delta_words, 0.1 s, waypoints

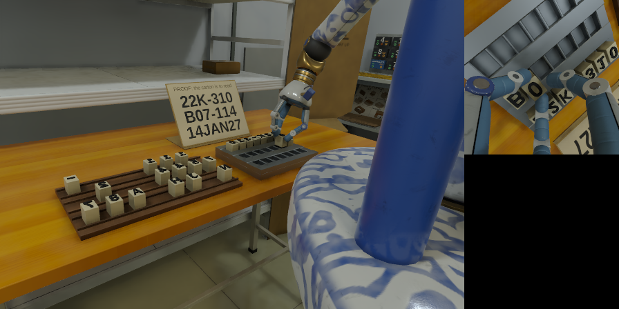R 148 247 806, -34 91 -24, -87 -20 45, 24, tips 0 -23 146, 13 8 143, -20 12 147. Base. Camera 315, 2 37 93, 100 -5 0

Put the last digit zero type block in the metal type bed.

R down 8 cw 1 close 15t500506498i500499500m505493497 B501499500
